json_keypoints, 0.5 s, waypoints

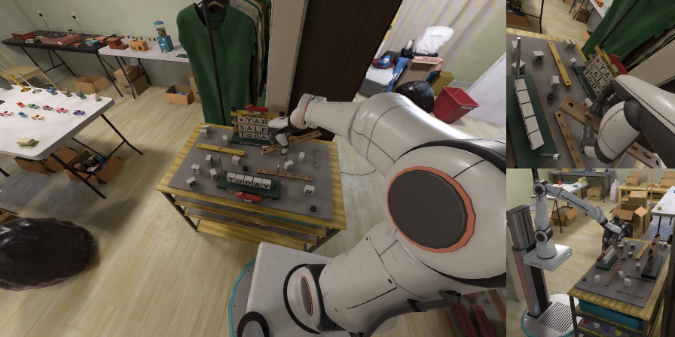R 563 188 247, -2 -5 -100, 80 59 -5, 13, tips 24 43 154, 25 91 156, 9 64 89, -15 61 79, -31 59 72. Base. Head 13 52. Camera 14 174 799, 59 14 -79, 22 -98 0
{"arm": {"points": [565.3, 195.0, 366.5, 549.2, 178.6, 247.5, 576.1, 198.4, 245.8], "thumb": [24.2, 42.7, 154.1], "index": [24.6, 90.9, 155.8], "middle": [9.4, 63.8, 89.4], "ring": [-14.7, 61.1, 79.2], "little": [-31.3, 59.4, 72.1]}, "base": [0.0, 0.0, 0.000], "head": [0.224, 0.914]}

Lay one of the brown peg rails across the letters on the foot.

{"arm": {"points": [486.7, 375.5, 386.9, 477.0, 373.4, 266.9, 497.0, 374.6, 266.9], "thumb": [26.3, 61.5, 146.2], "index": [27.5, 73.2, 147.8], "middle": [9.5, 63.9, 89.4], "ring": [-15.1, 61.6, 78.8], "little": [-30.4, 58.9, 72.5]}, "base": [0.0, 0.1, 0.000], "head": [0.222, 0.914]}
